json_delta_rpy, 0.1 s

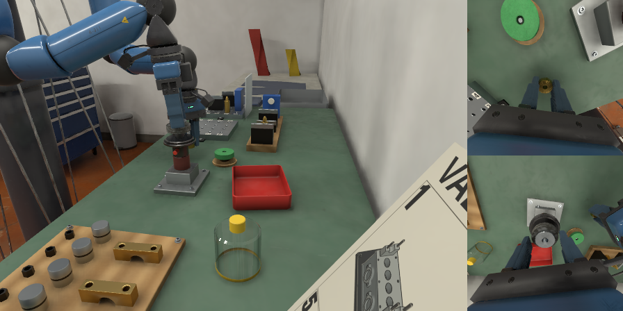R 421 -108 163, 9 3 -100, -30 96 0, 56. L 384 48 47, 1 0 -100, -66 -75 -1, 27. Camera 672 -726 340, -19 91 -38, 98 19 -2

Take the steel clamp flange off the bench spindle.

{"right": {"position": {"x": 0.3, "y": 0.3, "z": -0.4}, "grip": 0.28}, "left": {"grip": 0.17}}
